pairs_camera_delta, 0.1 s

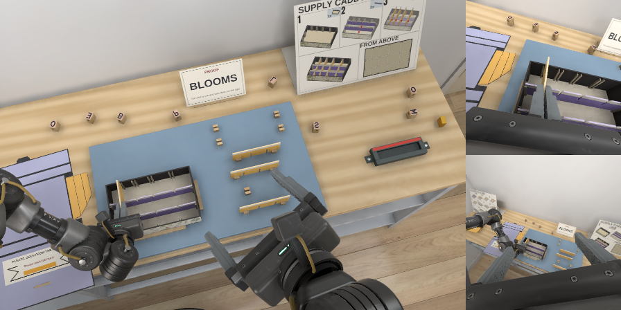R 19 73 577, -47 -43 77, 72 -69 6, 110. L -309 146 1208, -19 -51 84, 97 -22 8, 2. Base. Camera 2072, -1 -37 -93

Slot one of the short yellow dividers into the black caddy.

R: position x=+0 y=+0 z=+0 | L: position x=+0 y=+8 z=+17 rotation rx=-0.1 ry=+0.3 rz=+0.0 grip=-2 | base forward=+0 left=+0 turn_left=+0.0
